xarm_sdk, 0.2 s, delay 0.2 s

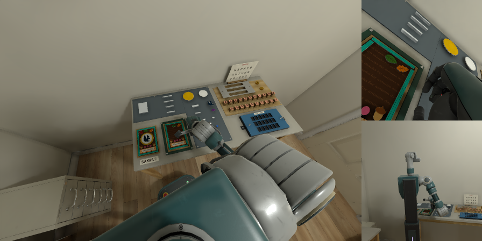R 356 -222 21, 1 0 -100, 97 -26 1, 14, tips 17 26 106, 17 67 108, 7 43 74, -10 40 66, -21 39 60. Base. Head -28 60. Camera 109 -34 667, 44 -23 -87, -46 -89 0
arm.set_servo_cartesian([356.2, -222.4, 21.4, 179.5, -0.2, 75.0])
arm.set_gripper_position(124)
arm.move_thumb(17.1, 26.4, 106.5)
arm.move_index(17.2, 67.4, 107.7)
arm.move_middle(6.5, 43.4, 74.0)
arm.move_ring(-9.7, 39.8, 66.3)
arm.move_little(-21.1, 39.0, 59.7)
base.move(0.0, 0.0, 0.0)
head.move(-27.6, 60.5)

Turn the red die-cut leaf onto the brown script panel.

arm.set_servo_cartesian([392.8, -281.1, 12.9, 176.6, 0.2, 75.0])
arm.set_gripper_position(123)
arm.move_thumb(17.1, 26.5, 106.5)
arm.move_index(16.5, 67.3, 108.5)
arm.move_middle(6.5, 43.4, 74.2)
arm.move_ring(-9.8, 39.7, 65.4)
arm.move_little(-20.8, 38.9, 59.8)
base.move(0.0, -0.1, 0.0)
